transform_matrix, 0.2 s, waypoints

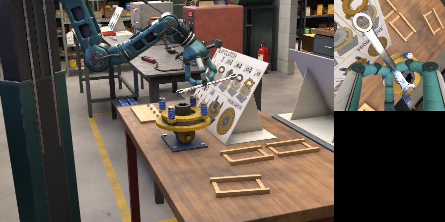R 494 187 185, 36 -15 -92, -46 -89 -3, 9, tips 0 -8 135, 21 12 137, -6 3 136. Base. Camera 1095 -1080 529, -49 82 -29, 86 50 -4
matrix: 0.813 -0.458 0.361 0.494 -0.434 -0.888 -0.150 0.187 0.389 -0.034 -0.920 0.185; gripper: 0.009; thumb: 0.000 -0.008 0.135; index: 0.021 0.012 0.137; middle: -0.006 0.003 0.136
base: 0.000 0.000 0.000

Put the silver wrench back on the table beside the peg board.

matrix: 0.877 -0.243 0.414 0.497 -0.240 -0.969 -0.061 0.197 0.415 -0.046 -0.908 0.192; gripper: 0.000; thumb: 0.000 -0.005 0.134; index: 0.016 0.009 0.134; middle: 0.000 0.001 0.132
